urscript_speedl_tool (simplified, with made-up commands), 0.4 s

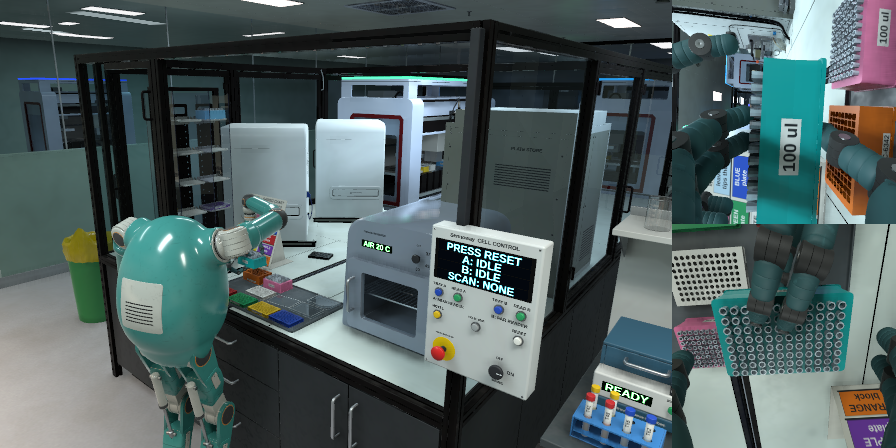R -400 746 2279, 0 100 2, -75 -1 66, 126, tips 0 -79 143, 12 77 144, -12 77 145. L -419 800 2250, 87 10 49, -7 99 -8, 46, tips 0 31 145, 12 -31 146, -12 -32 146. Base. Camera 938, 0 26 96, 100 -1 0

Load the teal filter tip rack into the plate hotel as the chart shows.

right: speedl(in_tool([-0.029, -0.140, -0.054, 0.00, 0.00, 0.00]), a=5)
right: rq_move(0)
right: set_thumb([0.000, 0.000, 0.000])
right: set_index([0.000, 0.000, 0.000])
right: set_middle([0.000, 0.000, 0.000])
left: speedl(in_tool([-0.072, -0.010, -0.042, 0.02, -0.36, -0.03]), a=5)
left: rq_move(193)
left: set_thumb([0.000, 0.000, 0.000])
left: set_index([0.000, 0.000, 0.000])
left: set_middle([0.000, 0.000, 0.000])
set_base([0.000, 0.000, 0.000])
